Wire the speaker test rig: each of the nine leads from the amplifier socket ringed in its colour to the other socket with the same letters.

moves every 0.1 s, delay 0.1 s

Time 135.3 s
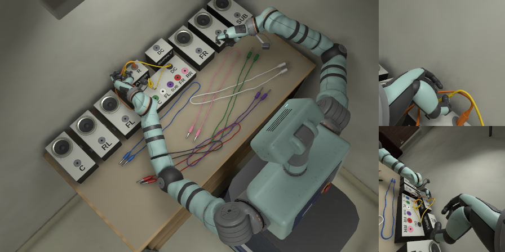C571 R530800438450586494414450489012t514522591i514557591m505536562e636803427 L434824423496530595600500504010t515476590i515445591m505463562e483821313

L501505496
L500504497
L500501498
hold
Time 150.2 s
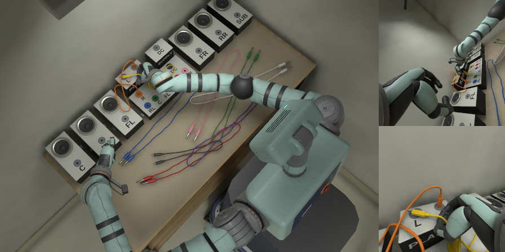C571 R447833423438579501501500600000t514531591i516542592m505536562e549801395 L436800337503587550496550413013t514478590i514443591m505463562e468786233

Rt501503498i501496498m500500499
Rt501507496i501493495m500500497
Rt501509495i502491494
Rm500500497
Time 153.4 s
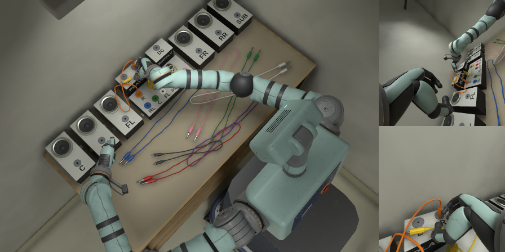C571 R447824423438579501501500600012t514522591i515557592m505536562e549797395 L436800337503587550496550413013t514478590i514443591m505463562e468786233

R502497499501495500500e502497505
R501496498502490499500
R500495498503487499500
R499494498503485500500
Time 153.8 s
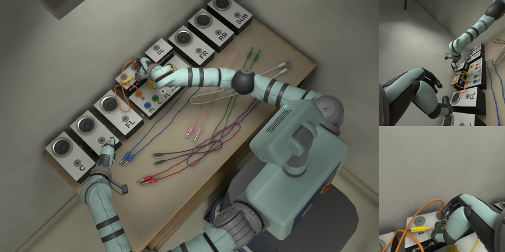C571 R446823422440580496490497599012t514522591i515557592m505536562e550797398 L436800337503587550496550413013t514478590i514443591m505463562e468786233

R499494497503483500500
R499494498504483500500
R499494498504483500500
R499495497503484500500
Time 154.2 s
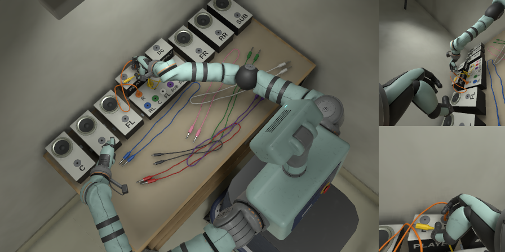C571 R445821421442580486466492594012t514522591i515557592m505536562e553797402 L436800337503587550496550413013t514478590i514443591m505463562e468786233

R500495498503486500500
R500495498502489501500
R501496499501493501500
hold
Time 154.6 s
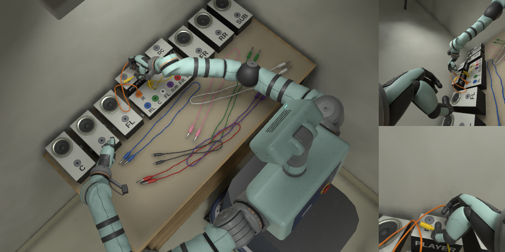C571 R444820420445581478449488585012t514522591i515557592m505536562e555796405 L436800337503587550496550413013t514478590i514443591m505463562e468786233

hold
hold
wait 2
R498503498
R493508496
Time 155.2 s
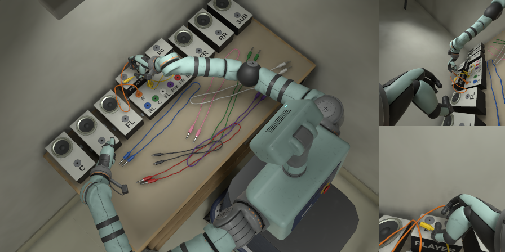C571 R444820420446581478448488584012t514522591i515557592m505536562e555796405 L436800337503587550496550413013t514478590i514443591m505463562e468786233

R489513493
R487517493
R491518495
R497516497
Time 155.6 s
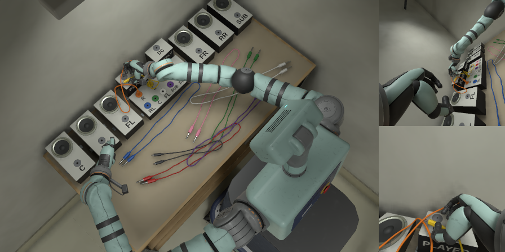C571 R438827418446581478447488584012t514522591i515557592m505536562e550795398 L435800337503587550496550413013t514478590i514443591m505463562e468786233

R502511499500500500500
R503506499
R503503499
Rt500499499
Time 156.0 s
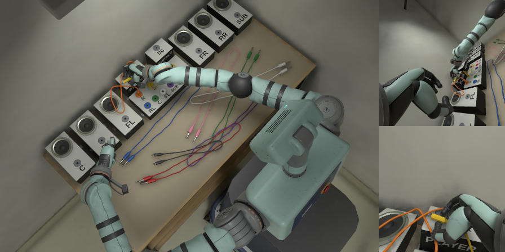C571 R437832417446581478447488584011t515523591i515557592m505536562e547795394 L436800337503587550496550413013t514478590i514443591m505463562e468786233

hold
Ri499500500
Rt499499500
Rt499501501i500497500
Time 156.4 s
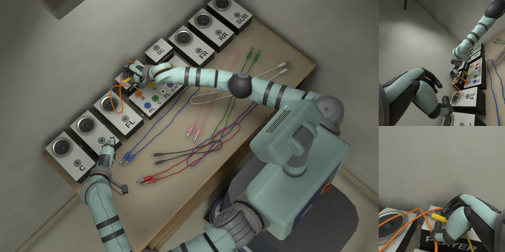C571 R437832417446581478447488584011t515523590i514557592m505536562e547795393 L436800337503587550496550413013t514478590i514443591m505463562e468786233

R502498499t500504501i501495500
R501498499
Ri501495500
Rt500503500i501495500
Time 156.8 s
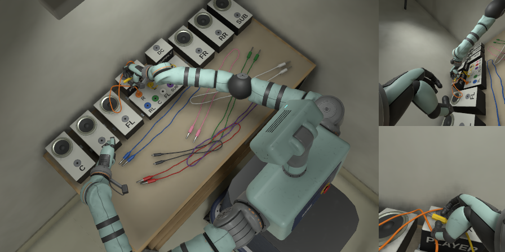C571 R437832417446581478447488584007t515525591i515552592m506536562e546795392 L436800337503587550496550413013t514478590i514443591m505463562e468786233

R503498499i500495500
Rt499503500i500495500
Ri500495500
R503498499t500503498i501496498
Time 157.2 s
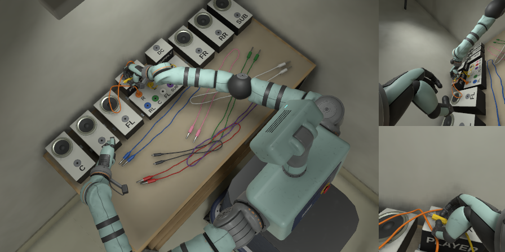C571 R437832417446581478447488584002t515527591i515548592m506536562e546795392 L436800337503587550496550413013t514478590i514443591m505463562e468786233

Rt501513493i503487492m500500498
Rt503521487i505481485m500500497
Rt503523485i505479483
Rt502519488i504482487m500500497
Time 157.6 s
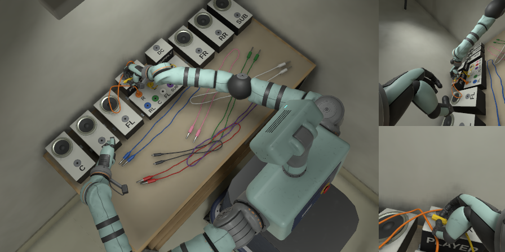C571 R437832417446581478447488584001t515527591i515546592m506537560e546795392 L436800337503587550496550413013t514478590i514443591m505463562e468786233

Rt501516491i503485490m500500497
Rt501512494i503488493
R504498499i502488493m500500497
hold
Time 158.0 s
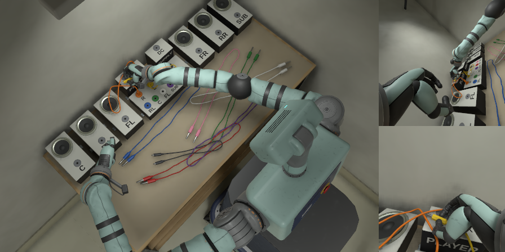C571 R437832417446581478447488584001t515528591i515547593m506537557e546795392 L436800337503587550496550413013t514478590i514443591m505463562e468786233

hold
Rm500500498
hold
hold
